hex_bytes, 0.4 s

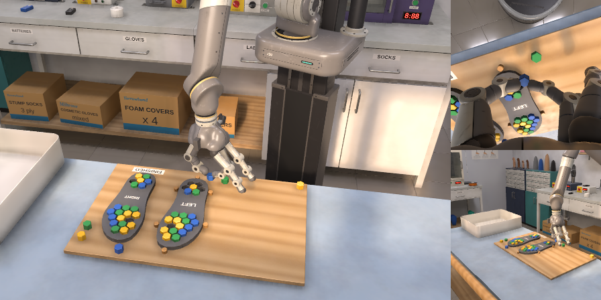R -32 798 1051, 7 100 -4, 88 -8 -48, 12, tips 0 -22 158, 30 116 164, 0 14 160, -30 114 164. Base. Camera 862, 1 56 83, 100 -1 0

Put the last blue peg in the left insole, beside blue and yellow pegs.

6175DC7DF84882D528FFF800800800800800800800800800800800800800800800
